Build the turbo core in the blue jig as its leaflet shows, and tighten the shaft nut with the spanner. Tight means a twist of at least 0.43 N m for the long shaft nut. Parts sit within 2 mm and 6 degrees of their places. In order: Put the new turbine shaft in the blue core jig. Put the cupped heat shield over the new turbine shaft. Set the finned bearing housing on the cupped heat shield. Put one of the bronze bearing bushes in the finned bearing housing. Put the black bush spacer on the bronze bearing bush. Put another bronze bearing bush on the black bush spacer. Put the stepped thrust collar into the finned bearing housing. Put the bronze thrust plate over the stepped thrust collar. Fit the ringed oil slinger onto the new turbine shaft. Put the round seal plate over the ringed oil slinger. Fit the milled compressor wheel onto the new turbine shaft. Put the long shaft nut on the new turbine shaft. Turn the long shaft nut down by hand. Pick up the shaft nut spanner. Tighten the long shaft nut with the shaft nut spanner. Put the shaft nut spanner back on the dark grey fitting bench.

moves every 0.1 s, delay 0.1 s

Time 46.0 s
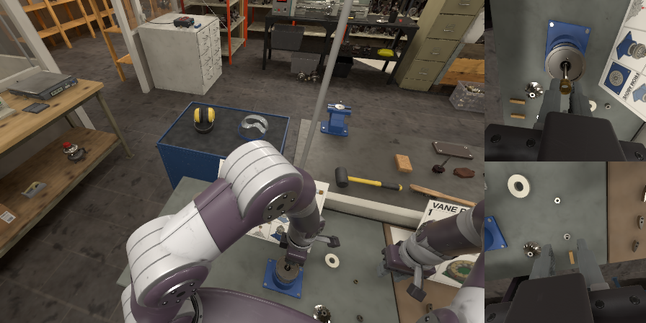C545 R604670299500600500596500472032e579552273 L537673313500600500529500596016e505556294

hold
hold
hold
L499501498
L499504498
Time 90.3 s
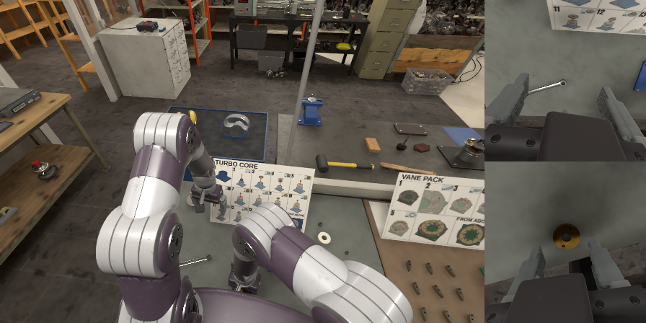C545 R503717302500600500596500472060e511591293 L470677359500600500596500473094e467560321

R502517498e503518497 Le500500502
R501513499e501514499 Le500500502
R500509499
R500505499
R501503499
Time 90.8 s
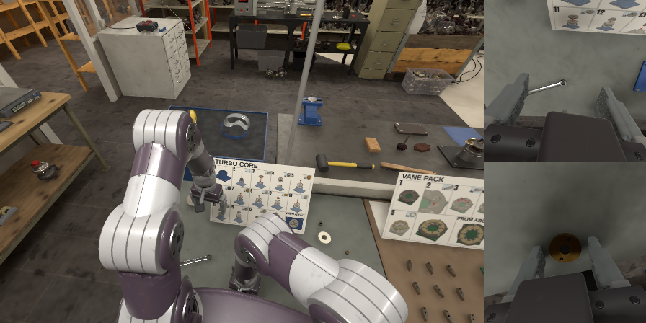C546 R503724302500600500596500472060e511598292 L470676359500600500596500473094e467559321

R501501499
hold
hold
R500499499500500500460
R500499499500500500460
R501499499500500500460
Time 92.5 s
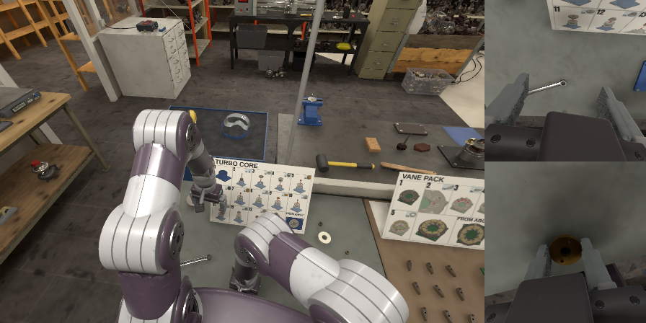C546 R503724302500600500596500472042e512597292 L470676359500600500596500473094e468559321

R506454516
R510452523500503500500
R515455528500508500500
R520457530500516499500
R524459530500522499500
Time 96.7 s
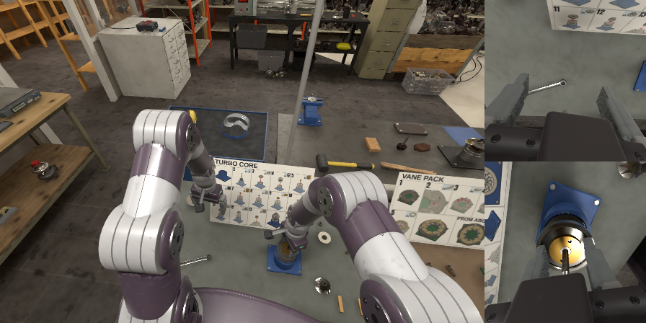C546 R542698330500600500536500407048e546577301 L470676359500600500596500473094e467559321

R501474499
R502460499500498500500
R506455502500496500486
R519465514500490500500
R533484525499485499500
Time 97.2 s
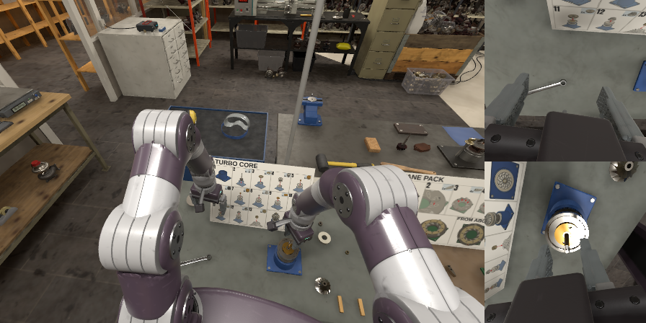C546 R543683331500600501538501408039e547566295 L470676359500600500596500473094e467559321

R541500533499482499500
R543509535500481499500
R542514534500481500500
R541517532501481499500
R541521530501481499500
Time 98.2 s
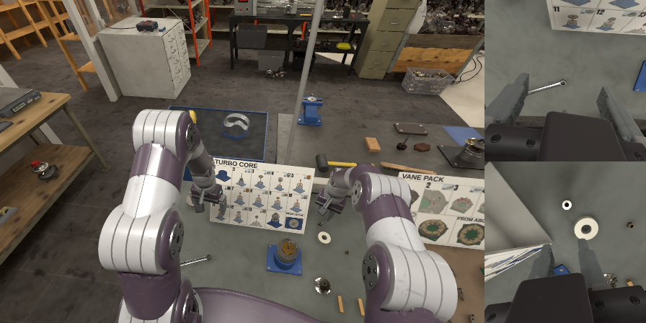C546 R583698364499600499588500452034e570591313 L470676358500600500596500473094e467559321

R515540512501484499500
R507531505502488499500
R503518501502493499500
hold
R500500499
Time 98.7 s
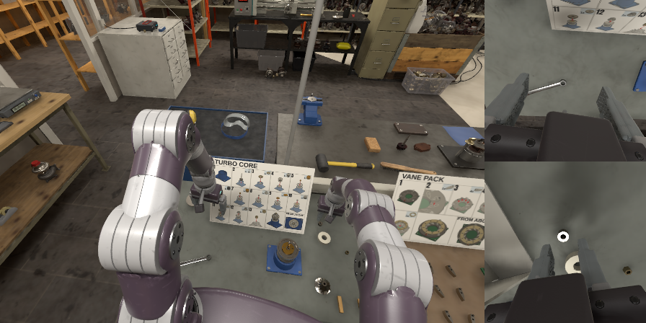C546 R589714368500600500596500472034e574611317 L470676358500600500596500473094e467559321

R499500499500500500500
hold
R500499499
R500500499
R499507499
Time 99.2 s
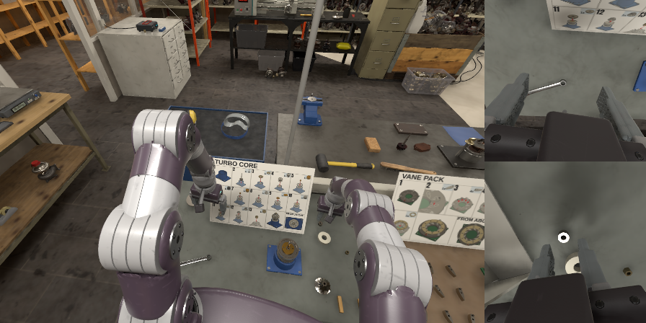C546 R589714368500600500596500472034e574612317 L470676358500600500596500473094e467559321

R498515500
R498519500
R499519499
R500515499
R500510499
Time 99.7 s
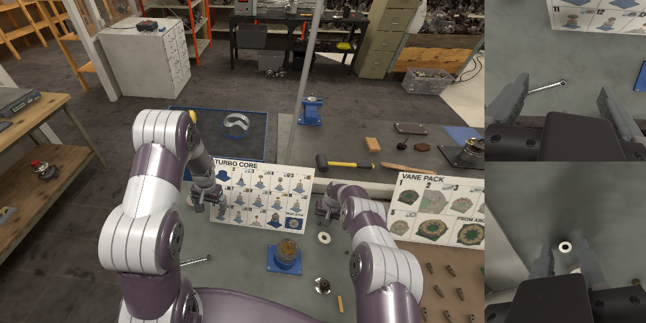C546 R588722368500600500596500472034e574619317 L470676358500600500596500473094e467559321

R500505499
R500503499
R500501499
hold
hold
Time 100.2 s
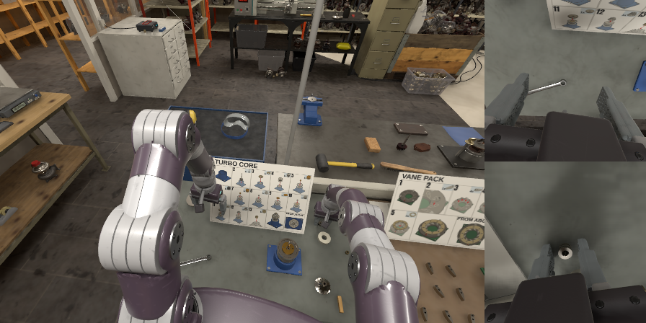C546 R588725368500600500596500472034e574623317 L470676358500600500596500473094e467559321

hold
hold
hold
hold
hold
R500499498500500500466
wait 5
R499486499
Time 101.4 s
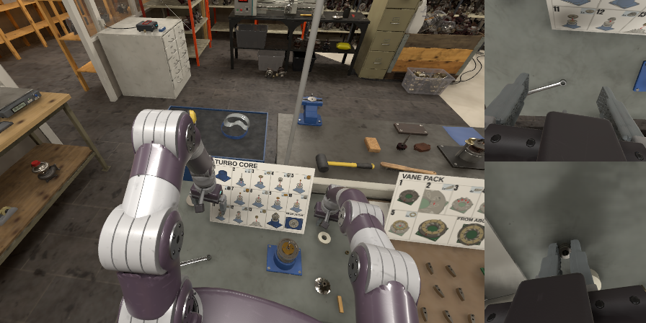C546 R588725368500600500596500472016e574623317 L470676358500600500596500473094e467559321

R499473498
R498459498
R497452496
R495446494
R492447491
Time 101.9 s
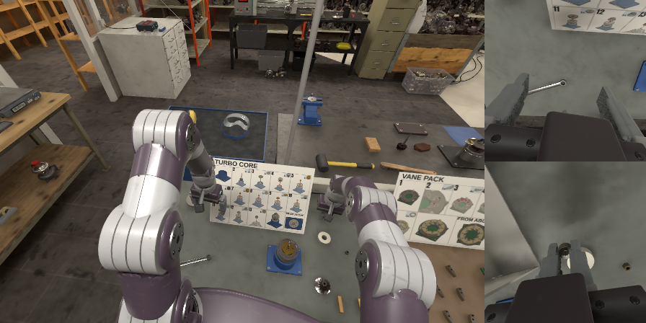C546 R587708368500600501596500472016e573608316 L470676358500600500596500473094e467559321

R488448489
R485449487
R480453482
R475457477
R469465473
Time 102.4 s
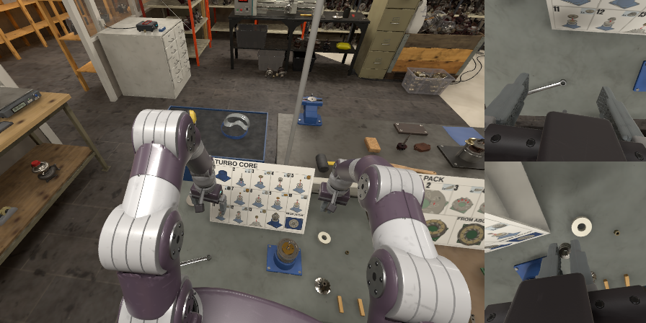C546 R580683361500600501596500472016e568582310 L470676358500600500596500473094e467559321

R466472469
R462481467
R460489465
R459496464
R459502464
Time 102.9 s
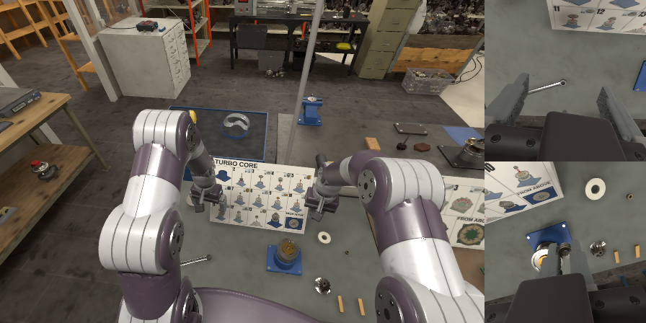C546 R563673348501600501596500472016e558565299 L470676359500600500596500473094e467559321

R460508465
R463513467
R472517474
R482517483
R491511491
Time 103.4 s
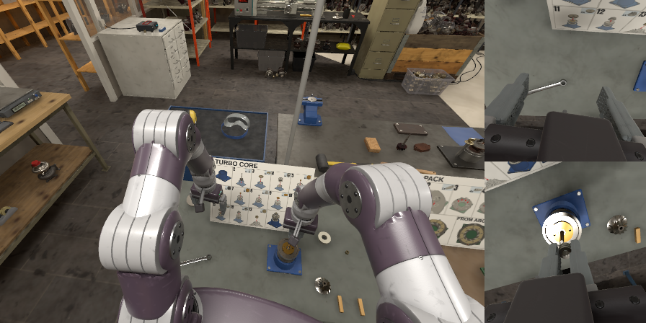C545 R544678331501600500596499472016e548562293 L470676359500600500596500473094e467559321

R497504496
hold
hold
R500501499
R501504499
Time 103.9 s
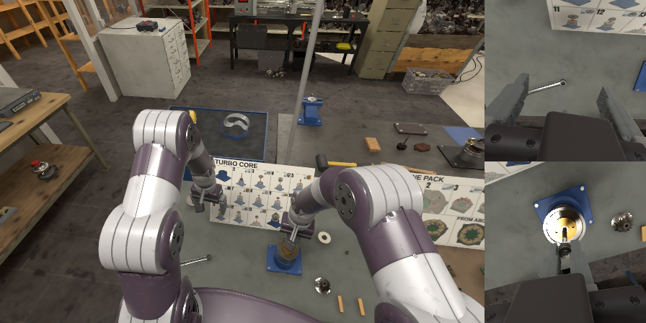C546 R542681330500600500596500472016e547564293 L470676359500600500596500473094e467559321

R501506499
R501506499
R500506499
R500505499
R500503498
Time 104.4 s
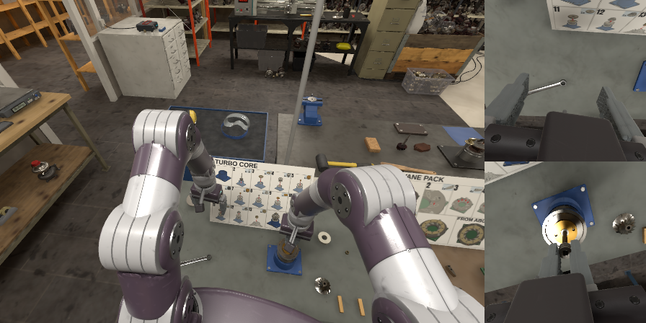C546 R542684330500600500596500472016e547566295 L470676359500600500596500473094e467559321

hold
hold
hold
R500507499
R500515498
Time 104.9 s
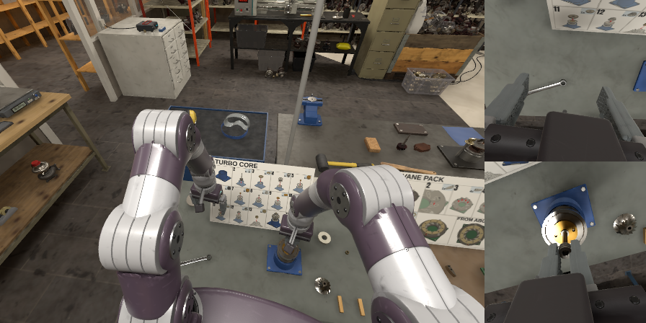C546 R542685330500600500596500472016e547566295 L470676359500600500596500473094e467559321

R501520498
R501521498
R500517498
R500511498
R500506498
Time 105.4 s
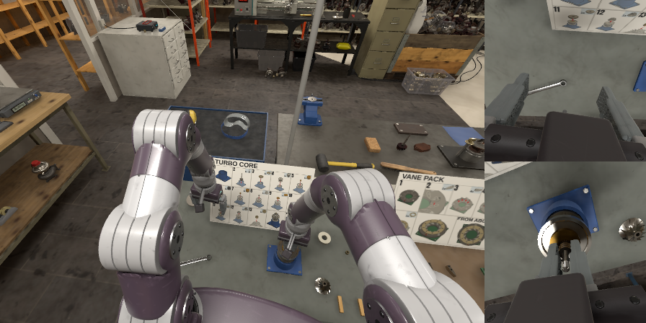C546 R542694330500600500596500472016e546573299 L470676359500600500596500473094e467559321

R501504498
hold
hold
hold
R500500498500500500514
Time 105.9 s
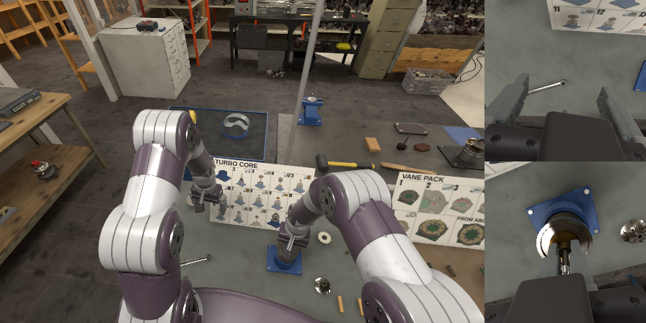C546 R542696330500600500596500472016e546575301 L470676359500600500596500473094e467559321

hold
hold
hold
hold
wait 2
R501487499 L488500503
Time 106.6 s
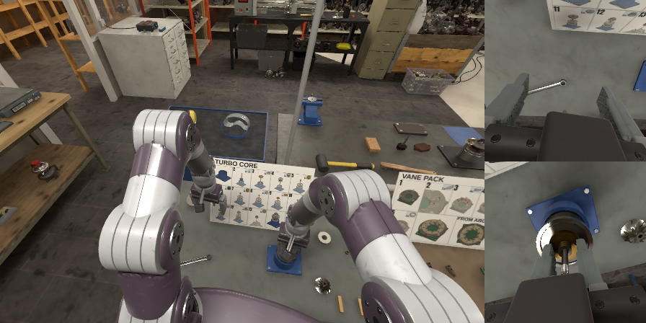C546 R542696330500600500596500472030e546575301 L470676359500600500596500473094e467559321

R501474498 L475501509
R503461497 L463503518
R509456494500500500532 L457506526
R524463487 L458509535
R538477480 L463512540
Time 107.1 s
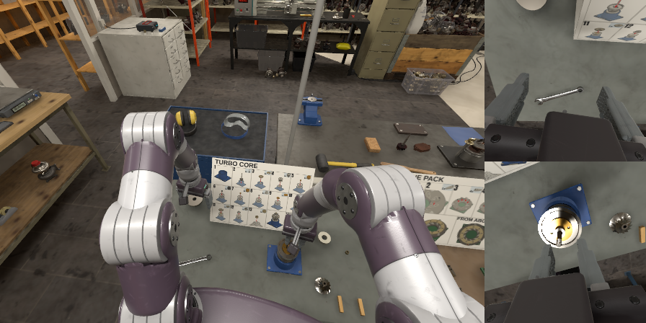C545 R545680328500600501596500472048e548564293 L455678368501600499596499473094e459563326

R548488475 L471517545
R551493473 L478523547
R551496473 L486530546
R550498473 L492536541
R551499472 L497544533
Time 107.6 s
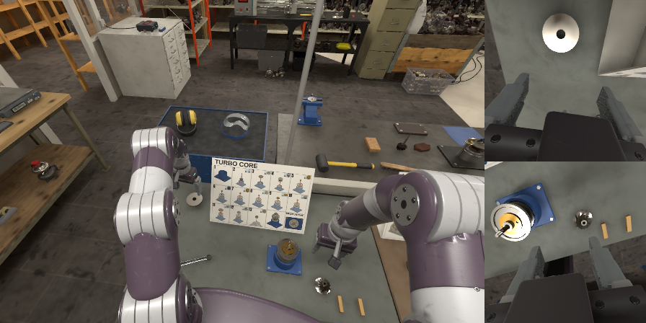C546 R569675316499600501596501472062e561556283 L442690390501600498596499473094e451582339

R551500472 L499548525
R550501472 L501545515
R549501473 L502536508
R541501477 L501520503
R531501483
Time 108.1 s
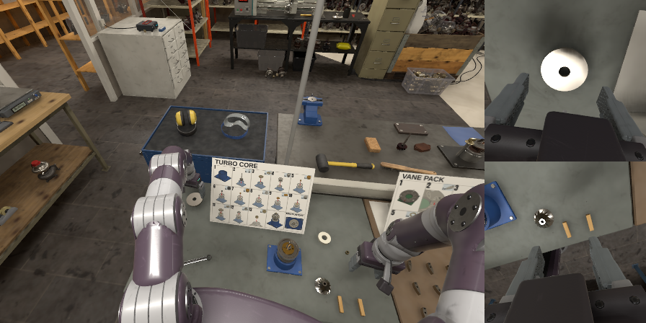C546 R593675303498600501596502472062e575556276 L442712400501600499596499473094e450609347

R517500490499500498500
hold
hold
hold
R501500498
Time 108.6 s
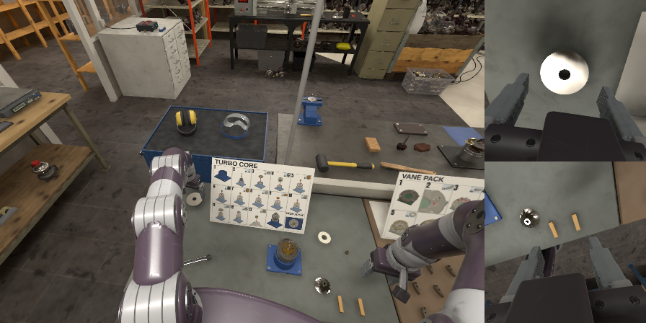C546 R599676300500600500596500472062e579556275 L442713400500600500596500473094e450610347

R501500498
L501498498
hold
hold
hold
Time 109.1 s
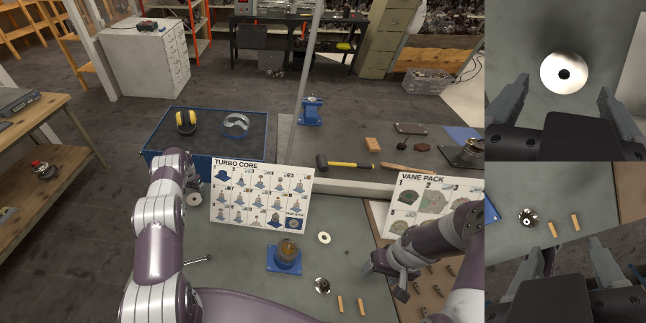C546 R599676300500600500596500472062e579556275 L442712400500600500596500473094e450610347

L500508500
L499516500
L499521500
L499521500
L500517499
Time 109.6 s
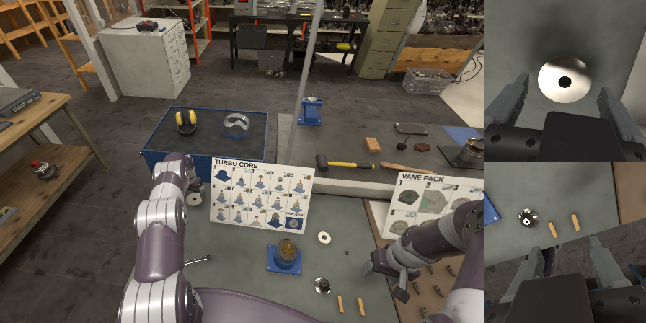C546 R599676300500600500596500472062e579556275 L442718400500600500596500473094e450616347

L500511499
L501506499
L501503499
L500501499
hold
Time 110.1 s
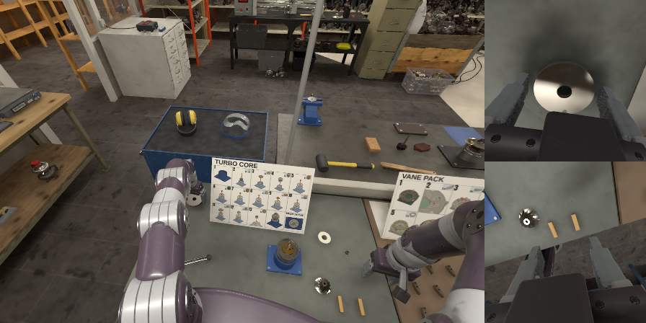C546 R599676300500600500596500472062e579556275 L442724400500600500596500473094e450623347

hold
hold
L501498499500500500460
L501498499500500500460
L500499499500500501460
L500499499501500501490
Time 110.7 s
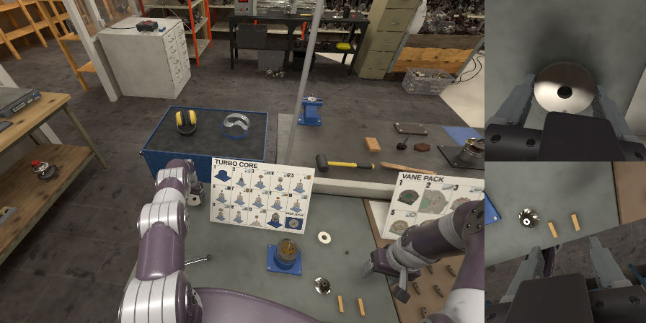C546 R599676300500600500596500472062e579556275 L442725400500600500596500473077e450623347

L500499498501500500490
L500499498500500500490
hold
hold
hold
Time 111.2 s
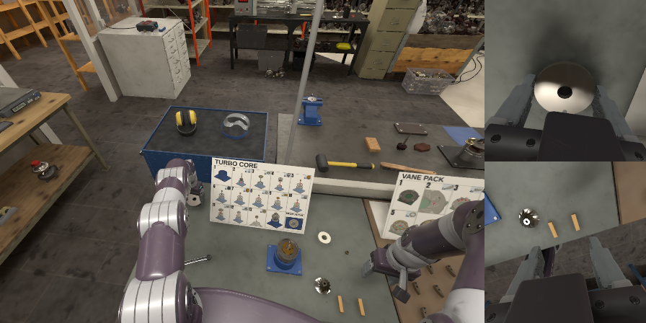C546 R599676300500600500596500472062e579556275 L442725400500600500596500473077e451623347

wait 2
Re498502498 L500486498
L500471497
L501455492
L502447485
L503445477
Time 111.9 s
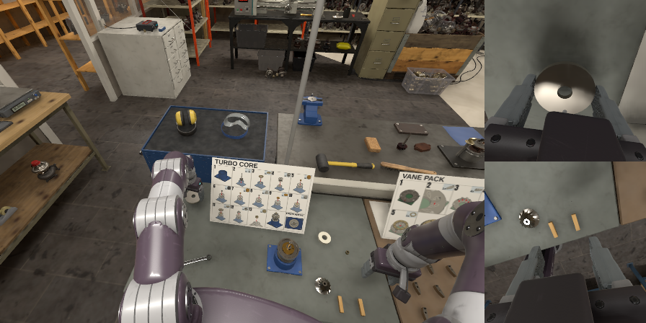C546 R599675299500600500596500472062e578556274 L442715399499600501596501473077e451611346

L505448471
L508453464
L510457459
L513462455
L516467453
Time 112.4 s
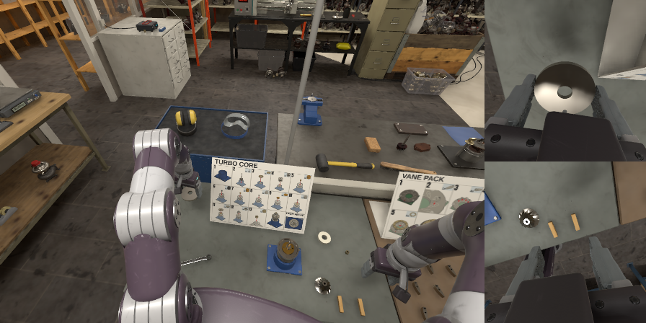C546 R599676300500600500596500472062e578556274 L444692387499600501596501473077e452580337

L520473452
L524476451
L528480451
L531483453
R500499499 L535487455
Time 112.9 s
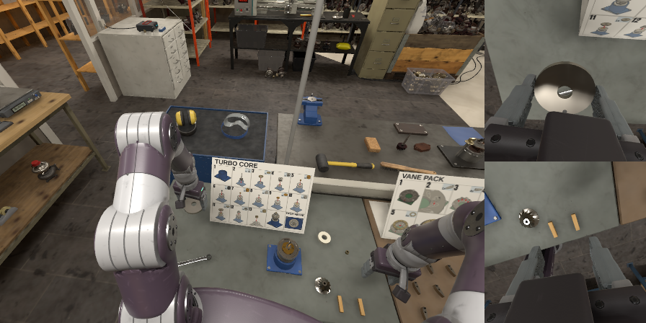C545 R599676300500600500596500472062e578556274 L456676361499600501596501473077e459560322

L539489457499500499500
L543492460
L546494464
L550497468
L551498472
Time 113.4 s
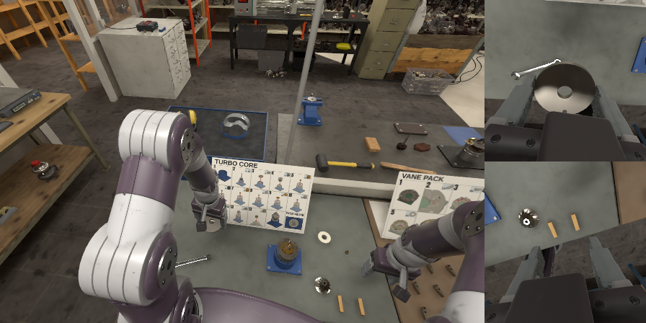C545 R599675300500600500596500472062e578556275 L474672342499600501596502473077e471551309

L554499476
L555501481
L556502485499500498500
L557503489
L557504494
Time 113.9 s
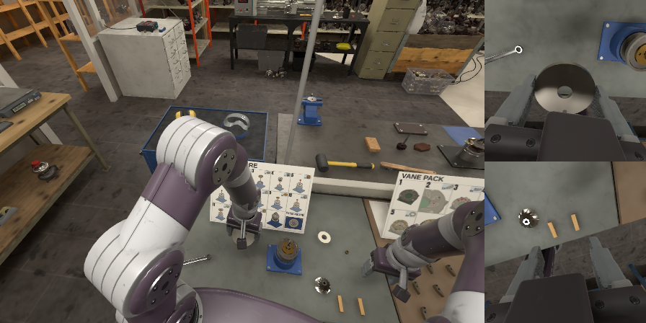C545 R599675300500600500596500472062e578556275 L504672330498600501596502473077e486552303

L558506497
L557507501
L554509504
L544510506
L531511506
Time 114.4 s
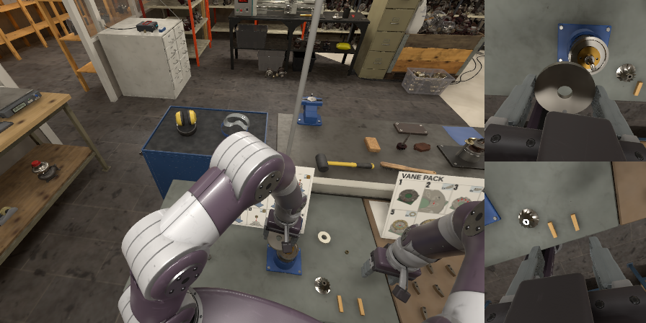C545 R599676300500600500596500472062e578556274 L532676330498600500596502473077e503560304

L516507503
L505502501
hold
hold
hold
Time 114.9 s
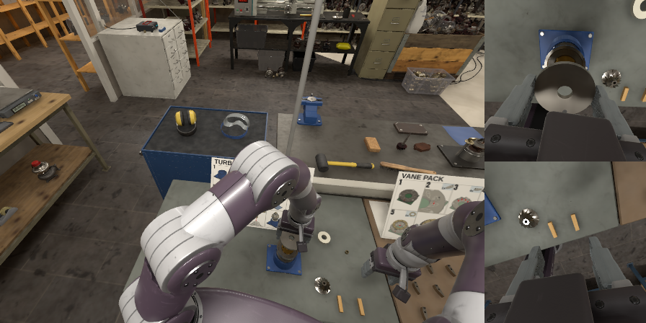C545 R599675300500600500596500472062e578556274 L541679331499600500596501473077e508565305

hold
hold
L498499500
hold
hold
